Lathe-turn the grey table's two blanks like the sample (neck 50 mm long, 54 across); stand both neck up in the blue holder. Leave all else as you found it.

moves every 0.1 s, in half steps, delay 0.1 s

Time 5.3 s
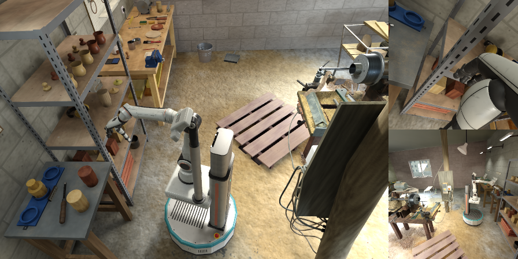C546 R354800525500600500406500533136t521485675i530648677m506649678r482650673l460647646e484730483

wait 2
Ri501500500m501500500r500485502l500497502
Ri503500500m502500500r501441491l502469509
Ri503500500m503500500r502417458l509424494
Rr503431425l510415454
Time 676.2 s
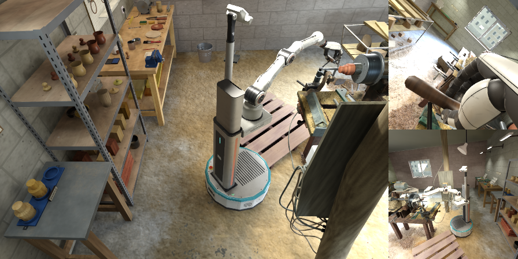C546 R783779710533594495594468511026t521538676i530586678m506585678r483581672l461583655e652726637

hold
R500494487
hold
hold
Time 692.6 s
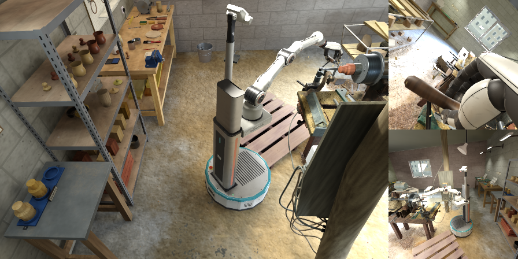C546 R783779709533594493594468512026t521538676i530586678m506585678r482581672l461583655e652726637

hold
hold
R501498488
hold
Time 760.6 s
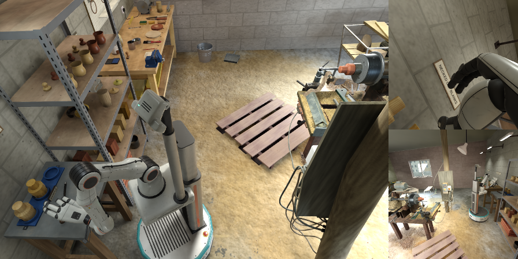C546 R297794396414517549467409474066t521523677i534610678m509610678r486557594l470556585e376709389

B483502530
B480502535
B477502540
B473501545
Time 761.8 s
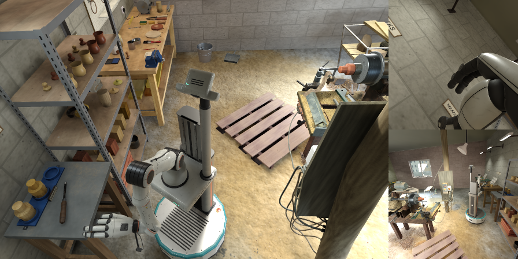C546 R366794362402517504483409461066t521523677i534610678m509610678r486557594l470556585e440709392

R499498503 B456502576
B454502578
B453502581
B452502583
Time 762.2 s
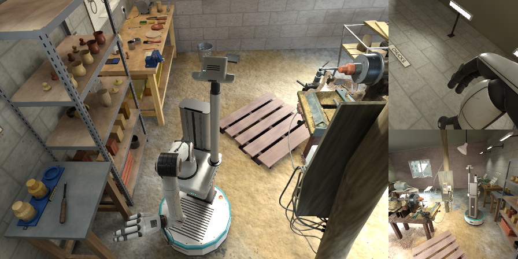C546 R400794358403517484491409458066t521523677i534610678m509610678r486557594l470556585e462709400

B451502583
B451501584
B450501586
B450502586
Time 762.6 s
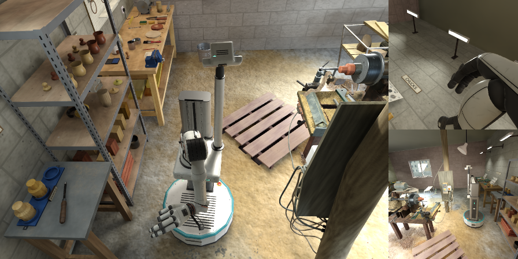C546 R448794364412517456504409458066t521523677i534610678m509610678r486557594l470556585e497709426

B451502584
B450502586
B451502583
B451502584
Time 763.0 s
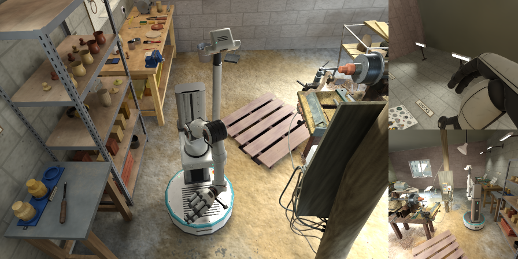C546 R487794381426517435514409460066t521523677i534610678m509610678r486557594l470556585e519709454

B452501582
B454501579
B455502578
B456502576
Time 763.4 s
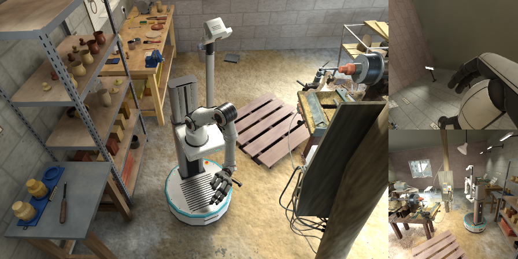C546 R518794406444517419524409465066t521523677i534610678m509610678r486557594l470556585e532709484

B457502573
B459502570
B462502566
B464502562
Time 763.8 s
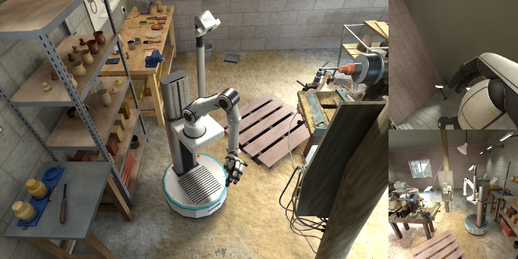C546 R538794431460517410530409470066t521523677i534610678m509610678r486557594l470556585e536709506

B466502559
B467502556
B470502551
B473502547
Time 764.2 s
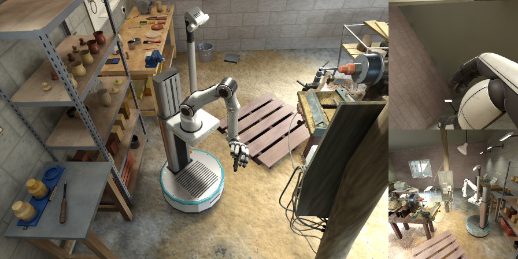C546 R552794456477517404535409476066t521523677i534610678m509610678r486557594l470556585e537709531

B476502542
B479502537
B481501532
B484501527
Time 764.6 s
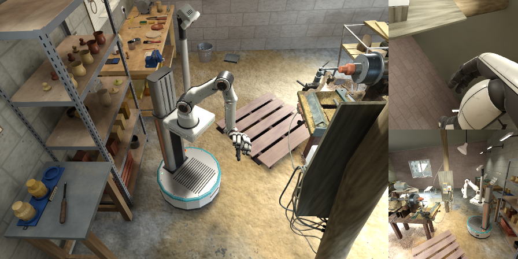C546 R559794477490517402538409481066t521523677i534610678m509610678r486557594l470556585e533709551

B487501522
B491501517
B494501512
B497501506
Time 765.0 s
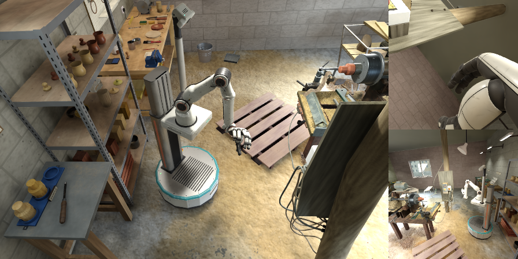C546 R561794484495517402539409483066t521523677i534610678m509610678r486557594l470556585e532709557

hold
hold
hold
hold
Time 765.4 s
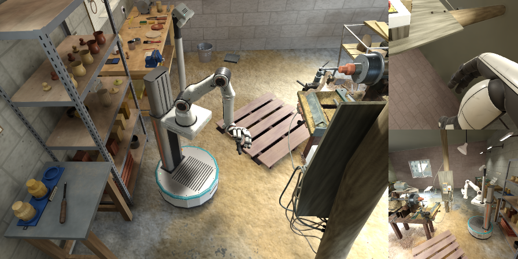C546 R562794485496517402539409483066t521523677i534610678m509610678r486557594l470556585e532709559

B504502503
B513505509
B523508515
B533511521
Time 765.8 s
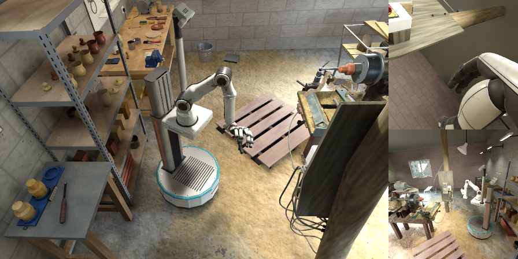C546 R569794487499517401539409484066t521523677i534610678m509610678r486557594l470556585e538709559

B541515526
B548518531
B554521535
B558523538
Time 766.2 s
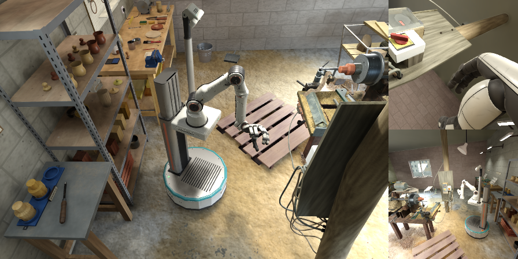C546 R595794492506517402540409487066t521523677i534610678m509610678r486557594l470556585e554709561

B560524540
B562524541
B561523540
B560523539
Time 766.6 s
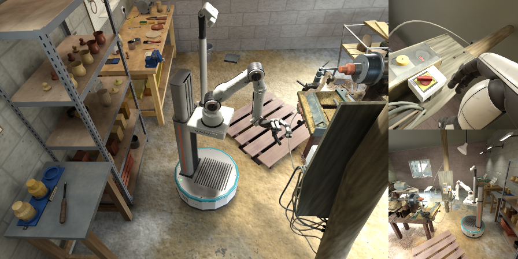C546 R634794505518517403542409492066t521523677i534610678m509610678r486557594l470556585e584709568

B556522537
B552520534
B546517530
B538514525
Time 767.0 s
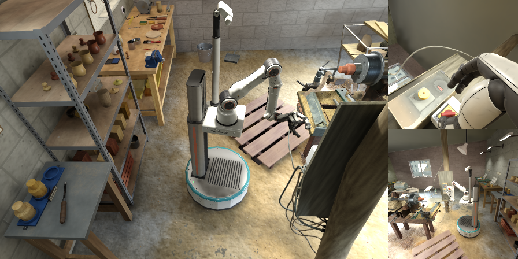C546 R670794521529517406542409497066t521523677i534610678m509610678r486557594l470556585e617709580

B529510519
B519507513
B510503507
hold
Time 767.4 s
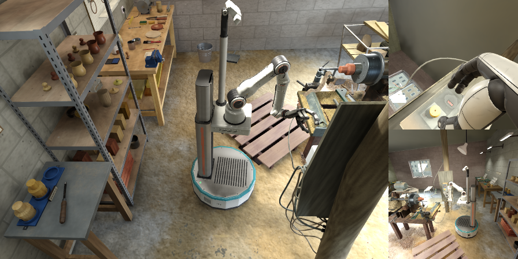C546 R682794528533517407542409499066t521523677i534610678m509610678r486557594l470556585e626709584

hold
hold
hold
hold
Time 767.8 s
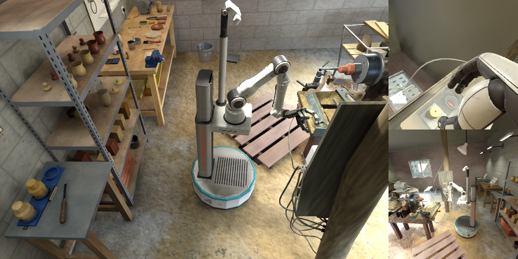C546 R682794528533517407542409499066t521523677i534610678m509610678r486557594l470556585e626709585

hold
hold
hold
hold
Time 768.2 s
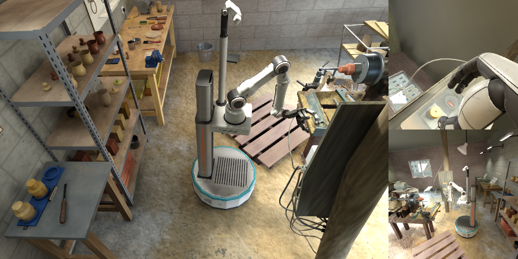C546 R682794528533517407542409499066t521523677i534610678m509610678r486557594l470556585e626709585

hold
hold
R505494475499506494500
R515490450500514487500
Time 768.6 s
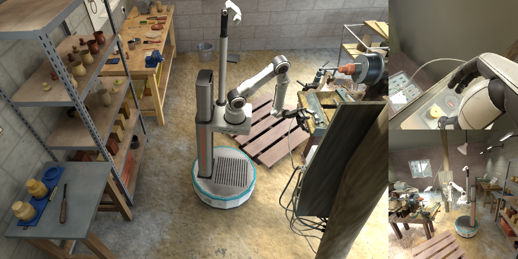C546 R683794526532516407541409498066t521523677i534610678m509610678r486557594l470556585e627710583

R525490426499520480500
R530486413499522476500
R531486406498524474500
R531484406497524472500
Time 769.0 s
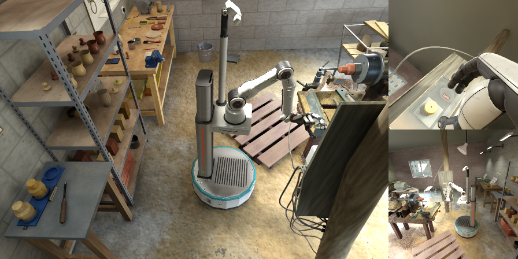C546 R688791508518511402524403493066t521523677i534610678m509610678r486557594l470556585e633716574

R530484409495520473500
R529484407494520471500
R529484407494518470500
R528484409494516470500
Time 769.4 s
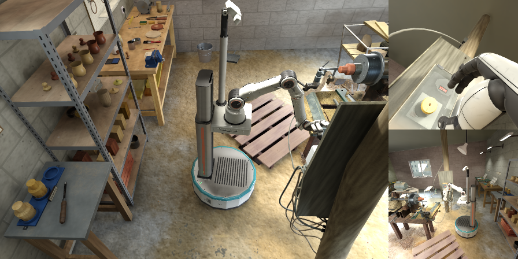C546 R695788487504505400502400495066t521523677i534610678m509610678r486557594l470556585e638727563

R524486414493514472500
R518488421494510476500
R509494430496506484500
R503496440498502492500
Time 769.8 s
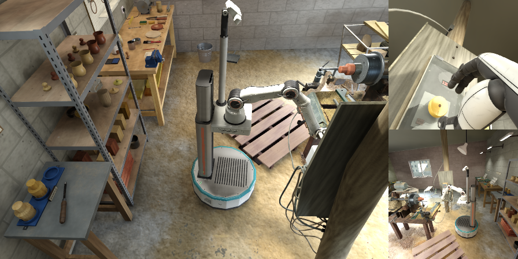C546 R698786469494500400484401500066t521523677i534610678m509610678r486557594l470556585e640738553

R498496452
R496496466
R498498483
R498498496
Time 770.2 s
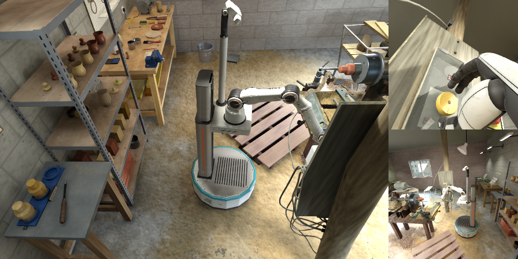C546 R698785462494500400483402501066t521523677i534610678m509610678r486557594l470556585e640740549

hold
hold
hold
hold
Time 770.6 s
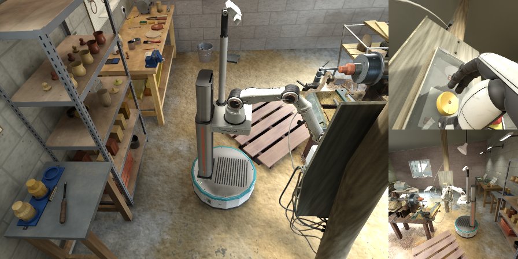C546 R698786462495500400483401501066t521523677i534610678m509610678r486557594l470556585e640740549

Rt500505500i500495500m500495500
R497498499499498498500
Rt500505500i500495500m500495500
R497498499500500500500t500504500i500495500m500495500
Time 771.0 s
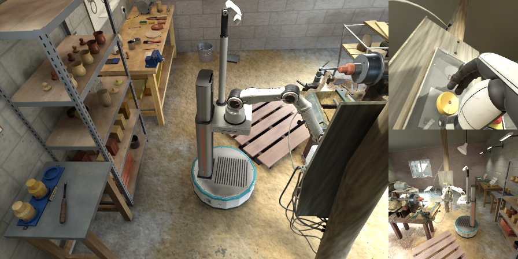C546 R698786462496500400482402501058t521526677i534605678m509605678r486557594l470556585e640740549

Rt500504500i500495500m500495500
Rt500504500i500495500m500495500
Rt500505500i500495500m500495500
R497498499499500503500t500505500i500495500m500495500
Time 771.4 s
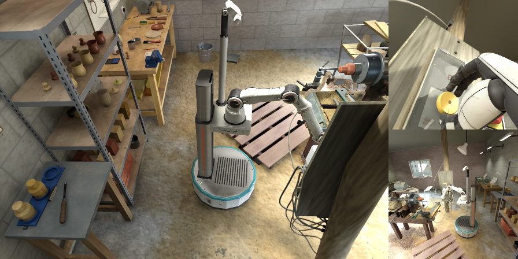C546 R698786462495500400483402501050t521529677i534600678m508600678r486557594l470556585e640739549

R499496498499500516500t500506500i500495500m500495500
R499496498500500531500t500501500i500501500m500499500
R497498499500500536500t500512498i499495499m500496499r500500498l500500498
R497498499501500538500t500523495i499490498m500492497r500500496l501500496
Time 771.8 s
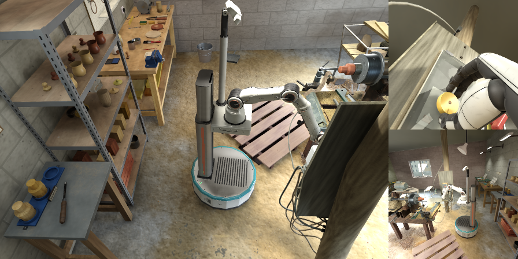C546 R698785462495500400501400500046t523530677i534598678m508596678r486557594l470556585e638735549

R497498499501500538500t500531492i498485496m500487495r500500496
R497498499502500539500r500500496l501501496
R497498499502500539500t499531492i498484496m500486495r500500496l501501496
R496498500501500538500r500500496
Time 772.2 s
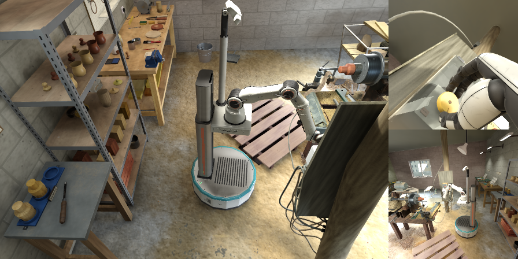C546 R699786462495500400526403499043t523532677i534597678m509596678r486557589l470556580e635731548

R496498500501500538500r500501496l500501497
R496498500502500539500r500501496l500501497
R496498500502498539500
R496498500502498539500t499530492r499501496l500501497
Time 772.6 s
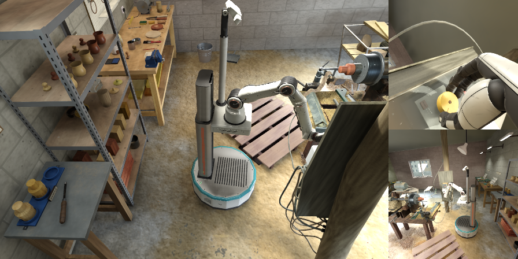C546 R699785462495500400555417498043t523532677i534597678m509596678r487558584l470558575e630722548

R495498498501500538500
R496498500502500539500
R496498500504500538500t498530492r500502498l500501499
R496498500504498538500
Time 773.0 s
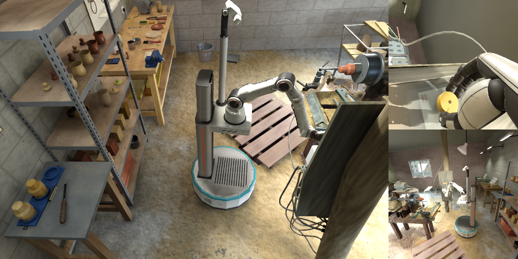C546 R699785462495499400576436496043t523532677i534597678m509596678r486559580l469559573e625714549

R495498498504498538500
R493498499503500537500r499502499
R493498499502500539500
R493498499502500539500
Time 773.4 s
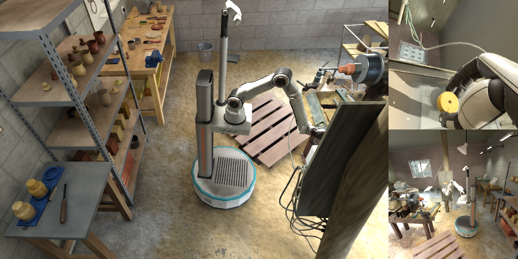C546 R699785462495499400591460496043t523532677i534597678m509596678r485561579l469560572e619707551

R493498499504500538500
R493498499504500538500
R493498499504500538500
R493498499504500538500
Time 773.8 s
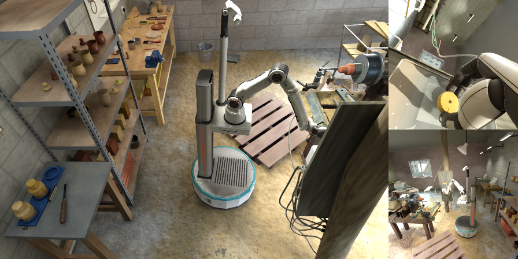C546 R699786462495499400599487495043t522533677i534597678m509596678r485561579l469560572e613701553

R494498501504500538500
R494498501504500538500
R493496499503500537500
R494496501502500535500
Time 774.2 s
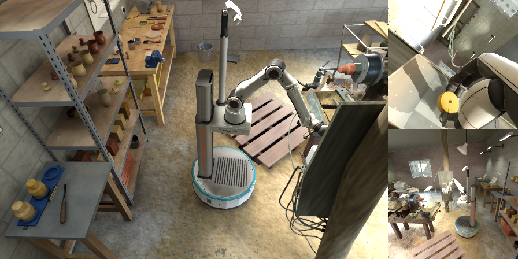C546 R699786462496499400599516496043t522533677i534598678m509597678r485561579l469560572e608697556

R494496501502500521500
hold
R493496499501502502500
hold
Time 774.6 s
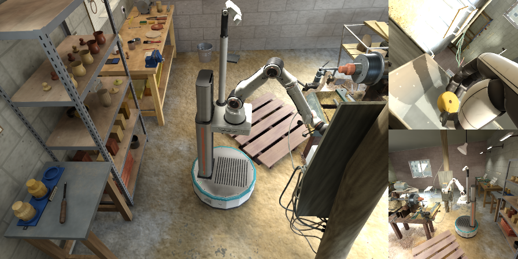C546 R699786462496500400597525496043t522533677i534598678m509597678r485561579l469560572e607696557

hold
hold
hold
R498498501500500500500
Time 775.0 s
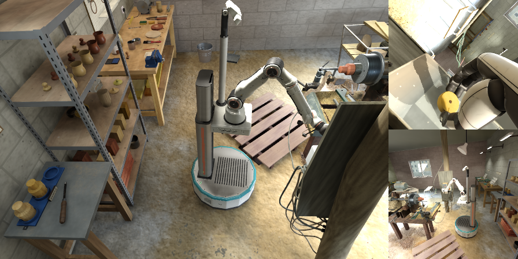C546 R699786462496500400597525496043t521533677i534598678m509597678r485561579l469560572e607695557

hold
hold
hold
R498498501500500500500
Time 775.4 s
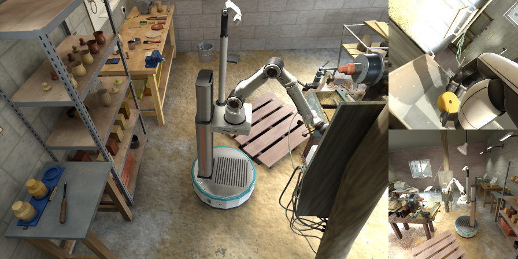C546 R699786462496500400597525496043t521533677i534597678m509597678r485561579l469560572e607696557

hold
hold
hold
Rt500526494i498485496m500486495
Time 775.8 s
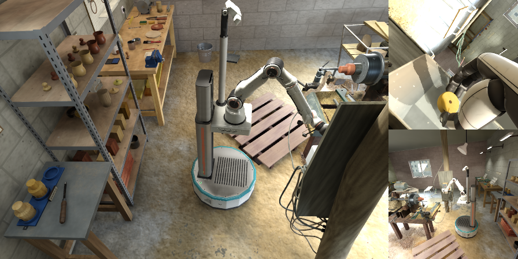C546 R699786462496500400597525496043t521533677i534597678m509597678r485561579l469560572e607696557

Rt500512498i499493499m500493498
Rt500499500i500501500m499500500
Rm500501500r501500500l499500500
Rt500499500i500502500m500502500
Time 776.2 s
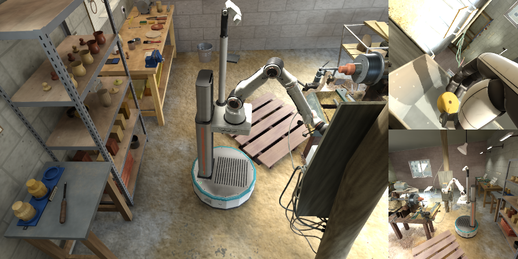C546 R699786462496500400597525496046t521531677i534598679m508598678r485561579l469560572e607696557

Rt500499500i500502500m500502500
Rt500497500i500504500m500504500
Rt500495500i499506500m500507500r499500504l501500502
Rm500505500r499498505l502496505
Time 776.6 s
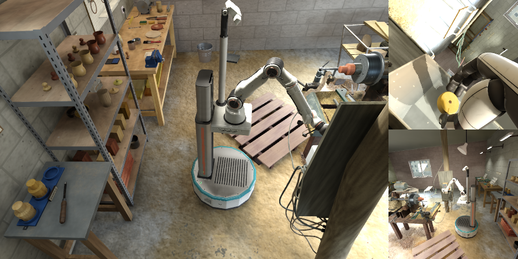C546 R699786462496500400597525496054t521528677i534603679m509603678r486561580l468560573e607696557

Rt500499500r500497510l502497509
Rt500502500r500498505l501499505
Ri500499500r500500503l501500502
Rr500500503l500500502
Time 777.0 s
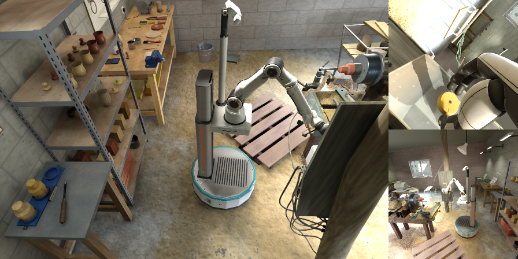C546 R699786462496500400597525496057t521527677i534606679m509605678r486558588l469557580e607696557

R494498501499502489500
R488496499498502474500r500500503l500500502
R491496500496502466500r500500503l501500502
R496496500497502463500r500499502
